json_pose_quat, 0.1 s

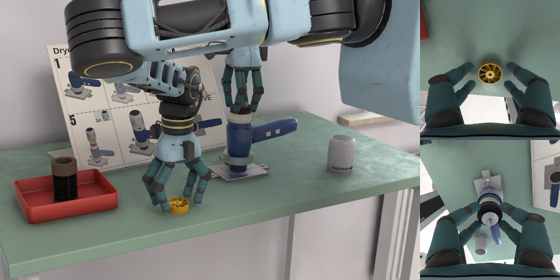R 476 39 162, 0 0 -100, 96 -27 0, 31, tips 19 -23 130, 19 24 131, -19 24 131, -19 -24 131. L 382 257 25, -1 0 -100, 0 -100 0, 53, tips 19 35 131, 19 -35 131, -19 -35 131, -19 35 131. Base. Camera -477 777 477, 78 -54 -32, -56 -83 3
{"right": {"position": [0.476, 0.039, 0.162], "rotation": [0.001, 0.797, 0.604, 0.001], "gripper": 0.031, "thumb": [0.019, -0.023, 0.130], "index": [0.019, 0.024, 0.131], "middle": [-0.019, 0.024, 0.131], "ring": [-0.019, -0.024, 0.131]}, "left": {"position": [0.382, 0.257, 0.025], "rotation": [0.000, 1.000, 0.000, -0.003], "gripper": 0.053, "thumb": [0.019, 0.035, 0.131], "index": [0.019, -0.035, 0.131], "middle": [-0.019, -0.035, 0.131], "ring": [-0.019, 0.035, 0.131]}, "base": [0.000, 0.000, 0.000]}

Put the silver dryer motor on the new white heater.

{"right": {"position": [0.475, 0.038, 0.196], "rotation": [0.001, 0.792, 0.611, 0.000], "gripper": 0.065, "thumb": [0.018, -0.043, 0.130], "index": [0.019, 0.044, 0.131], "middle": [-0.019, 0.044, 0.131], "ring": [-0.019, -0.044, 0.131]}, "left": {"position": [0.382, 0.257, 0.016], "rotation": [0.000, 1.000, 0.000, -0.002], "gripper": 0.031, "thumb": [0.019, 0.022, 0.131], "index": [0.019, -0.023, 0.131], "middle": [-0.019, -0.023, 0.131], "ring": [-0.019, 0.022, 0.131]}}
